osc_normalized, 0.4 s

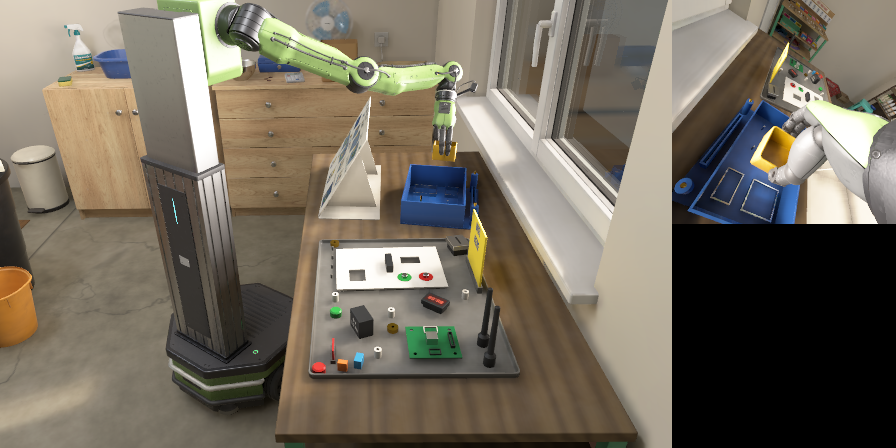R 406 -633 190, 5 2 -100, -93 -35 -6, 51, tips 15 14 124, 24 80 125, 6 80 125, -10 43 55. Base. Camera -1079 -1302 825, 70 52 -49, 59 -81 -2

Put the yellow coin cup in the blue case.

[0.124, 0.300, -0.257, 0.014, 0.021, 0.054, 0.23, 0.000, 0.000, 0.000, 0.000, 0.000, 0.000, 0.000, 0.000, 0.000, 0.000, 0.000, 0.000, 0.000, 0.000, 0.000]
